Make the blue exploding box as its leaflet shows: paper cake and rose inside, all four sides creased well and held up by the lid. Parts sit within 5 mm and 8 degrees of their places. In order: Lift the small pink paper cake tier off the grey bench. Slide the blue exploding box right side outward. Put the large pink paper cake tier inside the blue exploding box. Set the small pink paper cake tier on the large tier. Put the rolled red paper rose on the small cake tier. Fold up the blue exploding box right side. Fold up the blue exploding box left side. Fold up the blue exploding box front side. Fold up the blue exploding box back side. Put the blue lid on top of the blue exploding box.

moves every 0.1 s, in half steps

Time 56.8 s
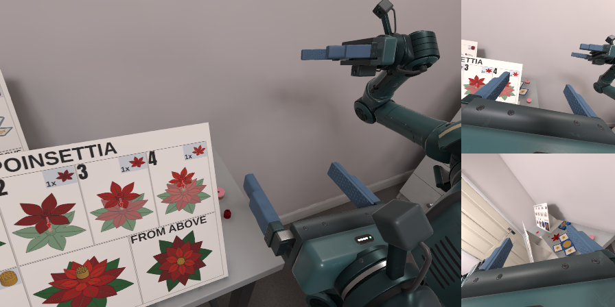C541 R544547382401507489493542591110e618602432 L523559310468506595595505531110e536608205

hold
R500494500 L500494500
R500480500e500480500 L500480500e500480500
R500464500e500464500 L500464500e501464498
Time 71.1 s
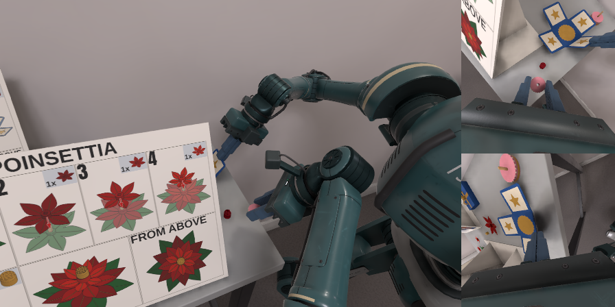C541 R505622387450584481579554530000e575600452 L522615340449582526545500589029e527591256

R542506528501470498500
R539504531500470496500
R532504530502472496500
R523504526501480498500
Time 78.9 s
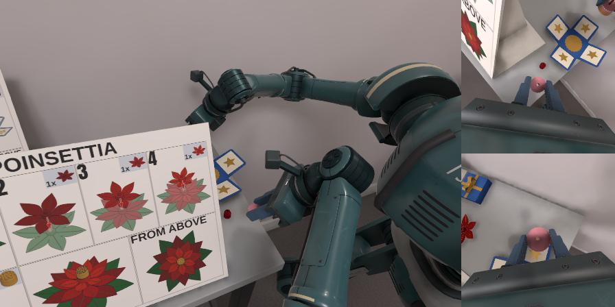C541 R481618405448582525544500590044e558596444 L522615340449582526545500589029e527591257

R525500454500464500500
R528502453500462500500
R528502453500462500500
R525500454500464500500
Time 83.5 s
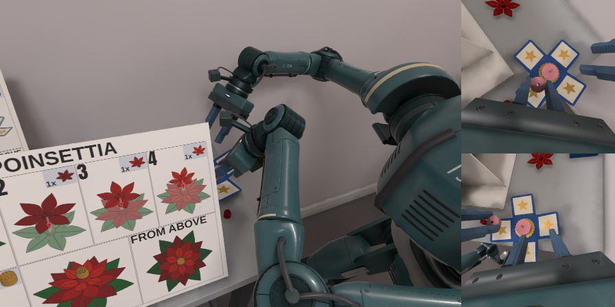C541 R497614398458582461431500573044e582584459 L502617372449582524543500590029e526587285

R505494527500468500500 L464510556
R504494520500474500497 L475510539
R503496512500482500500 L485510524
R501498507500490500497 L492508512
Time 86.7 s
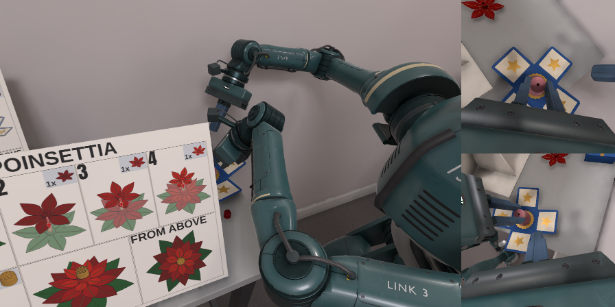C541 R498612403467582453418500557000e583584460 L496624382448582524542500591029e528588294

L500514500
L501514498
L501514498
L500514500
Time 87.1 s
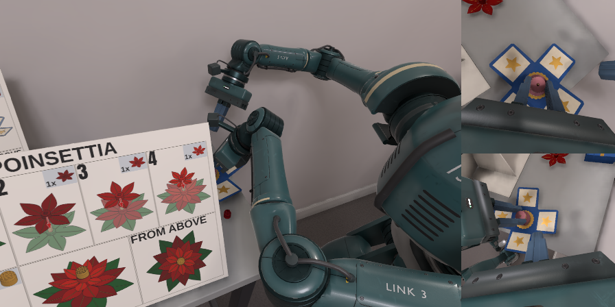C541 R498612403467582453418500557000e583583460 L496627382448582524542500591029e529590294

L500510500
hold
hold
hold
L500500500500500500516
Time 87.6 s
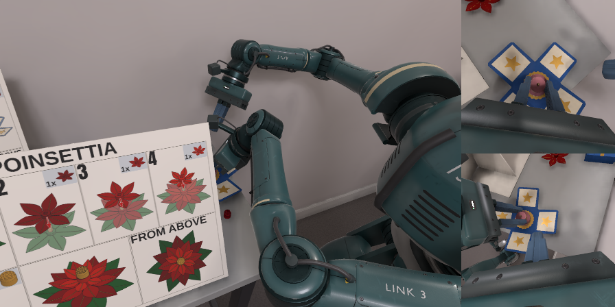C541 R498612403467582453418500557000e583583460 L496628382448582524542500591030e529590294

hold
hold
hold
L500492500
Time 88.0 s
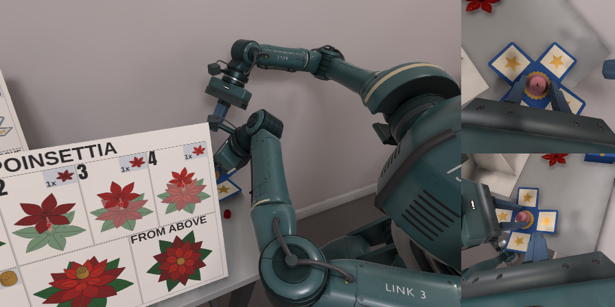C541 R498613403467582453418500557000e583583460 L496627382448582524542500591045e529590294

L501482498
L503472493
L506462483500498500500
L514460465500494500497
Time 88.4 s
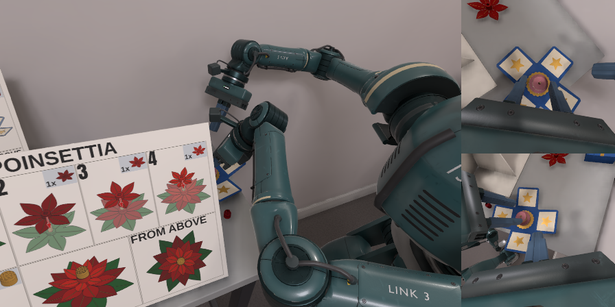C541 R498613403467582453418500557000e583583460 L498620379447582524541500591045e528588292

L525470445500488500500
L531482428498484499500
L534494421499484497500
L535504419501484498500e492504441
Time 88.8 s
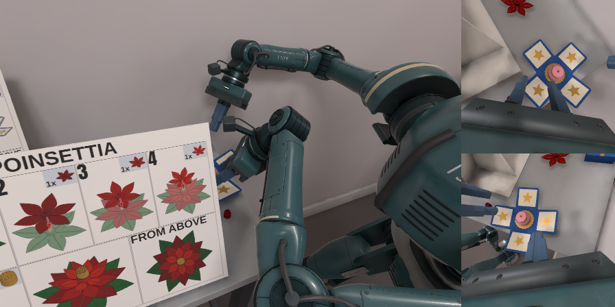C541 R498613403467582453418500557000e583583460 L504617364445582518531500595042e525588282

L535510419500484500500e492490441
L530516430498486499500e494486451
L521524448498490499500e496484461
L515526467e497488472
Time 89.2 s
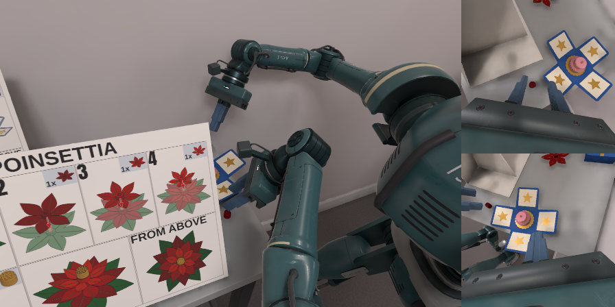C541 R498612403467582453418500557000e583584460 L510621351443581513523500597042e524586271

L508520482499498497500
L504514491
L502506496
hold
hold
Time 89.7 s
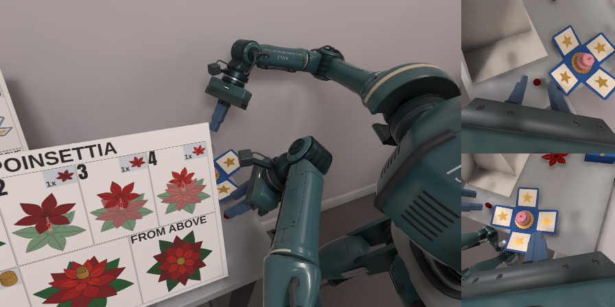C541 R498612403467582453418500557000e583584460 L511623349444582513522500597042e524586269

L495510502500500500497
L492520503500500500496
L491528505500500500497
L491532505
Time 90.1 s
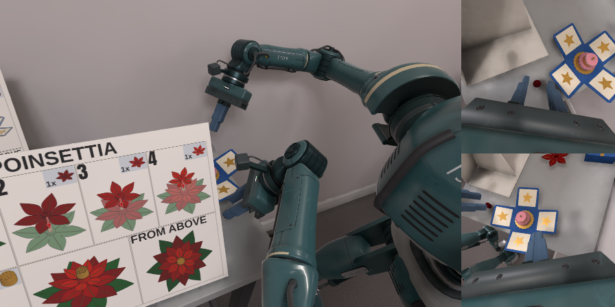C541 R498612403467582453418500557000e583584460 L509627349444582513522500597036e525587269

L495528502500500500497
L498520499
L500510500500500500497
hold
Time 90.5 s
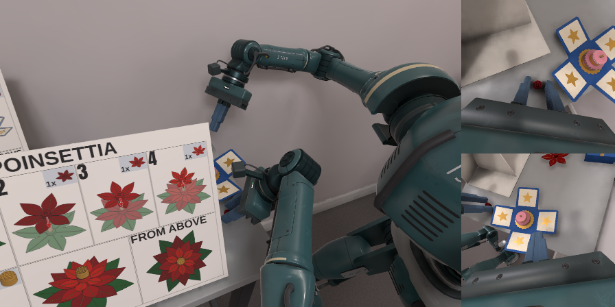C541 R498612403467582453418500557000e583584460 L509631350444582513522500597030e525590269

hold
L500500500500500500497
hold
L500500500500500500497
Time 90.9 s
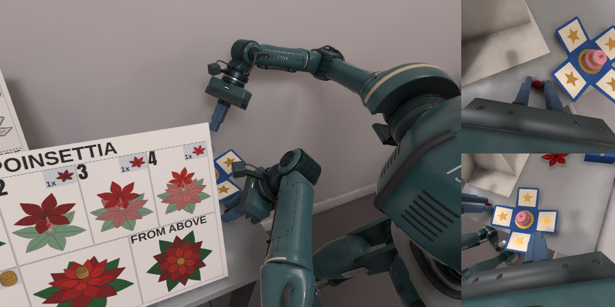C541 R498612403467582453418500557000e583584460 L509631350444582513522500597027e525590269

hold
L500500500500500500497
hold
L500500500500500500497
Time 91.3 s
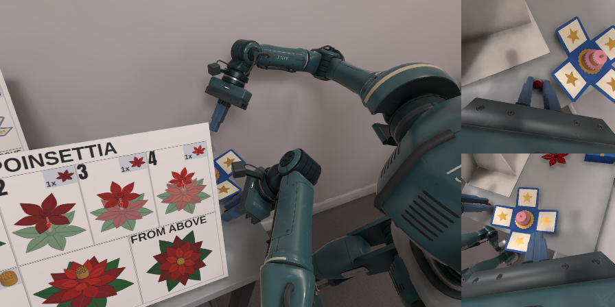C541 R498612403467582453418500557000e583584460 L509631350444582513522500597021e525590269

hold
L500500500500500500497
hold
hold
hold
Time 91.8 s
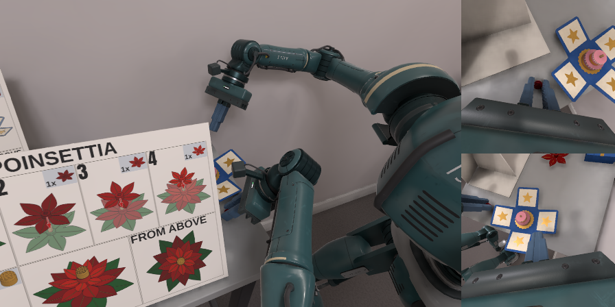C541 R498612403467582453418500557000e583584460 L509631350444582513522500597017e525590269

L500488500
L499476502
L497460507
L494448513500502500500
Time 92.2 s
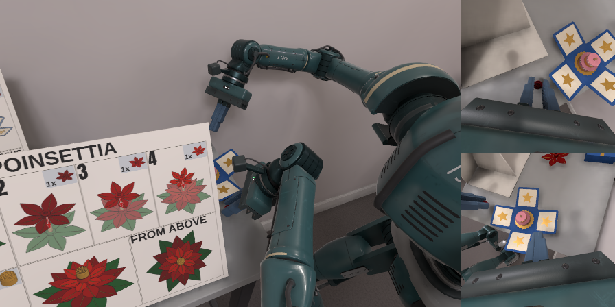C541 R498612403467582453418500557000e583584460 L509626350444582513522500597017e525587269

L487448529500506500500
L481458546499510502500
L475474564499512502500
L470490576502516501500
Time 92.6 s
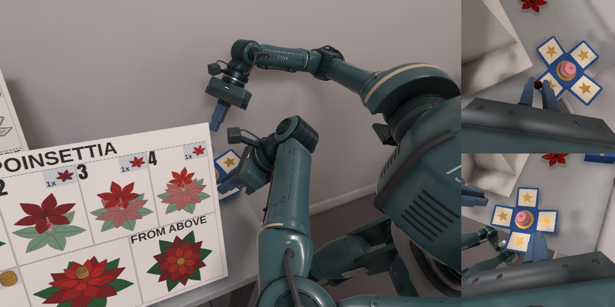C541 R498613403467582453418500557000e583584460 L505617360445582516529501596017e524582277

L466500584502518501500
L467502582500518500500
L473506569500514500500
L480510553502510501500
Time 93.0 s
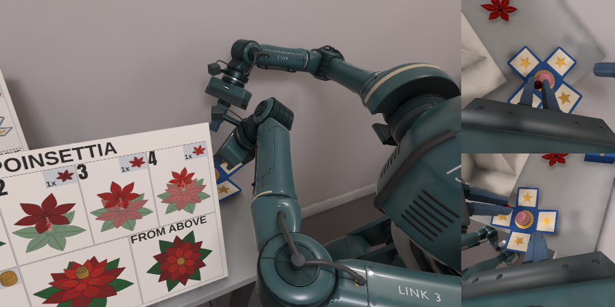C541 R498613403467582453418500557000e583584460 L499618375448582522539500592017e526581289

L487512534
L492512518
L497506507
L499502502
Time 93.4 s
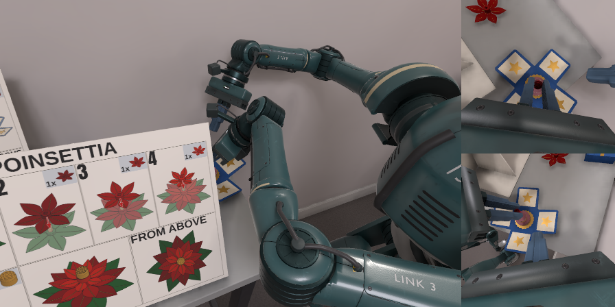C541 R498612403467582453418500557000e583584460 L496620382448582524542500591017e527581293

hold
hold
L500506500
L502512501
L502514501
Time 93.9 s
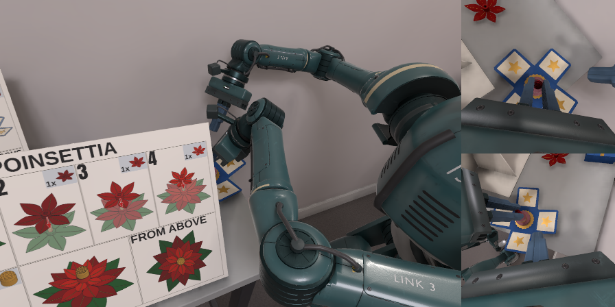C541 R498612403467582453418500557000e583584460 L496621382448582524542500591017e527582293

L500512500
L500512500
L500512500
hold
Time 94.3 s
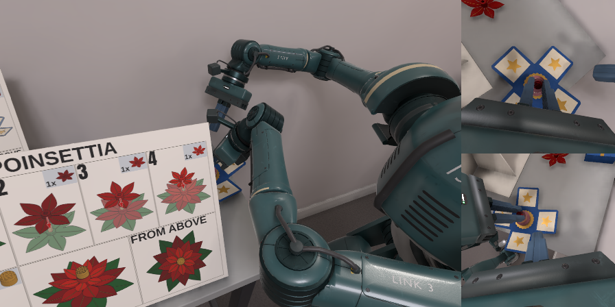C541 R498613403467582453418500557000e583584460 L496624382448582524542500591017e527584293

L500502500
hold
hold
L500500500500500500518
hold
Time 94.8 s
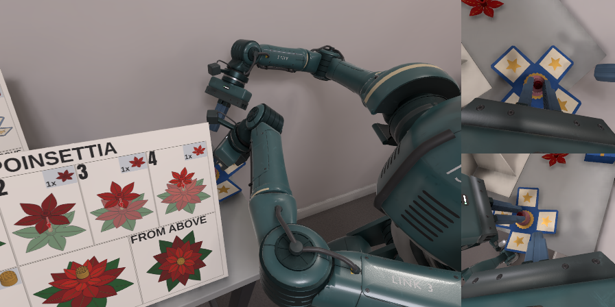C541 R498612403467582453418500557000e583584460 L496624382448582524542500591024e527584293

hold
hold
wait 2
R501500498500498500500 L500494500
R503502499502494501500 L501486498
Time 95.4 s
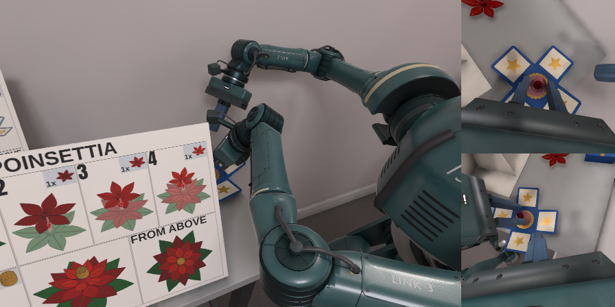C541 R498613403467582453418500557000e583584460 L496624382448582524542500591035e527583293

R508502497502486501500 L502476495501504503478
R515504496504478502500 L506468492502510505500
R518504495503472503500 L507470490506516507500
R520504496503468503500 L509482491509522509500
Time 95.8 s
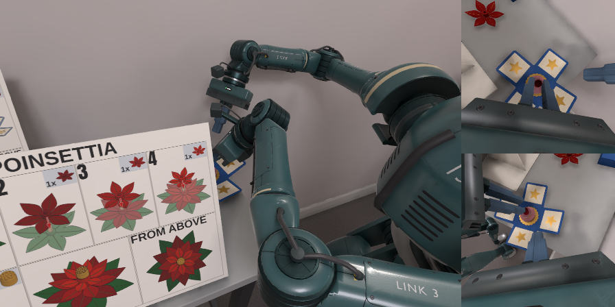C541 R501613402473582450410497544000e583584460 L497618381447580530548500588013e525581289

R520506494505466502500 L511490490512528512500
R521506492505464502500 L514496489511532514500
R522506495505464504500 L512498488511532514500
R521506497503466503500 L511498490512530512500
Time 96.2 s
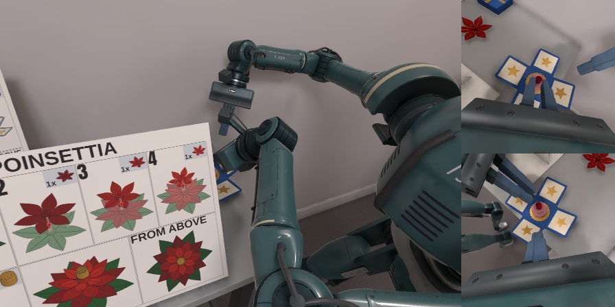C541 R506614401485583447402493518000e581585459 L500616378448571548567499574013e524584276

R520506496503466503500 L511502490510528511500
R520504494505466504500 L514508489510526511500
R521504497505466502500 L512518488507520508500
R521506497505464502500 L510528487505512504500e506518472
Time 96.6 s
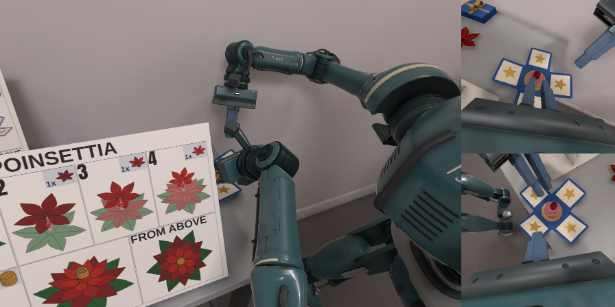C541 R510615400496585447401490492000e579586458 L502618376453563562580500561013e525587266

R521506497503464503500 L507532490e505514480
R521506497503466503500 L506526492
R521506497505466502500 L502514495
R521506497505464502500 L501506498500500500500
